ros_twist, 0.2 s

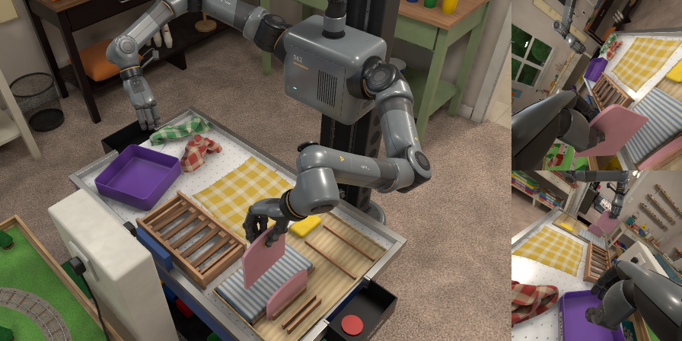R 540 -298 204, -1 0 -100, 37 93 0, 24, tips 17 26 123, 25 67 125, 6 67 124, -14 67 121. L 653 288 235, 31 1 -95, 2 100 1, 2, tips 16 -38 123, 24 -57 125, 6 -57 124, -13 -56 121. Base. Camera 1115 752 1070, -50 -52 -69, -70 72 -4

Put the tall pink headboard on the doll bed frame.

right_twist: {linear: {x: 0.000, y: 0.000, z: 0.000}, angular: {x: 0.00, y: 0.00, z: 0.00}}
right_gripper: {position: 0.024}
right_thumb: {thumb_x: 0.000, thumb_y: 0.000, thumb_z: 0.000}
right_index: {index_x: 0.000, index_y: 0.000, index_z: 0.000}
right_middle: {middle_x: 0.000, middle_y: 0.000, middle_z: 0.000}
right_ring: {ring_x: 0.000, ring_y: 0.000, ring_z: 0.000}
left_twist: {linear: {x: 0.026, y: -0.166, z: -0.007}, angular: {x: 0.01, y: 0.01, z: 0.05}}
left_gripper: {position: 0.000}
left_thumb: {thumb_x: 0.000, thumb_y: 0.000, thumb_z: 0.000}
left_index: {index_x: 0.000, index_y: 0.000, index_z: 0.000}
left_middle: {middle_x: 0.000, middle_y: 0.000, middle_z: 0.000}
left_ring: {ring_x: 0.000, ring_y: 0.000, ring_z: 0.000}
cmd_vel: {linear: {x: 0.000, y: 0.000}, angular: {z: 0.00}}
